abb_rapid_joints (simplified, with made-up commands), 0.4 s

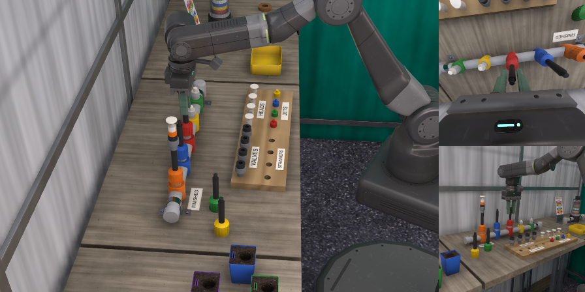R joints -36 45 53 0 82 -168, 599 314 150, 0 0 -100, -40 92 0, 22. Torso joints 404. Base. Camera -189 1369 1063, 43 -66 -62, -84 -53 -1
MoveAbsJ [-36.2,45.1,52.8,0.0,82.1,-167.5], v10, fine, tool0;
g_MoveTo 21.8;
Set_torso [403.8];
Set_base [0.0,0.0,0.0];

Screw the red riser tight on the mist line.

MoveAbsJ [-36.2,45.1,52.7,0.0,82.2,-167.6], v10, fine, tool0;
g_MoveTo 7.8;
